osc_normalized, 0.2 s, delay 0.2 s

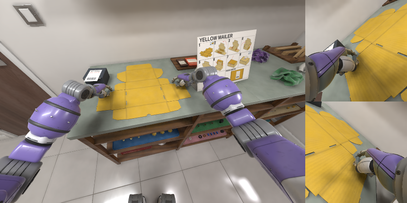R 660 -176 860, 10 5 -99, 91 41 11, 0, tips 33 78 94, 29 111 120, 5 40 64, -10 38 59. L 571 278 860, 11 0 -99, -99 0 -11, 0, tips 32 -78 94, 29 -111 121, 6 -40 64, -10 -38 59. Base. Head 0 50. Camera 159 0 1317, 64 0 -77, 0 -100 0

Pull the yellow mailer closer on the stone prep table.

[-0.051, -0.007, 0.011, 0.000, 0.000, 0.000, 1.00, 0.000, 0.000, 0.000, -0.002, -0.010, 0.002, 0.000, 0.000, 0.000, 0.000, 0.000, 0.000, -0.059, -0.011, 0.001, 0.000, 0.000, 0.000, 1.00, 0.000, 0.000, 0.000, 0.000, 0.000, 0.000, 0.000, 0.000, 0.000, 0.000, 0.000, 0.000, 0.000, 0.000, 0.000, 0.000, 0.000]
